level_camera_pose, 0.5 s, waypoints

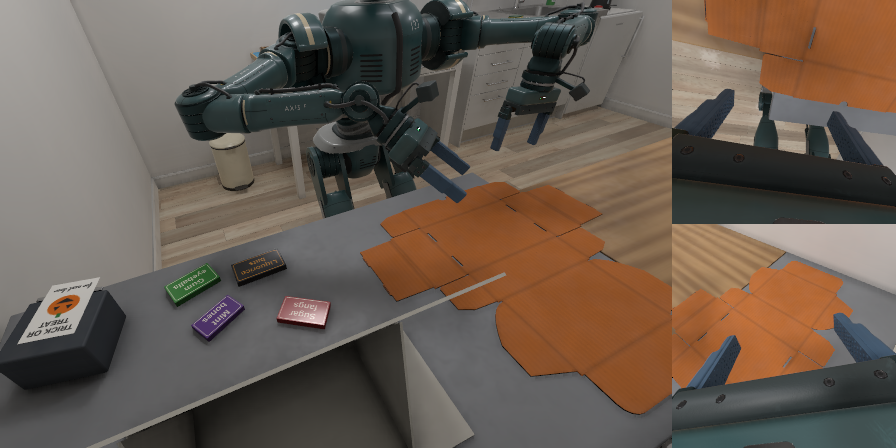R 194 302 484, 77 52 -38, -36 -14 -92, 110. L 404 358 728, -9 99 -5, -91 -11 -41, 110. Base. Camera 489, -3 63 78, 100 5 0
R548576371577552462464486408110 L601589432491599495409489459110 B500500500

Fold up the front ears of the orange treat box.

R538589385544588484431521430110
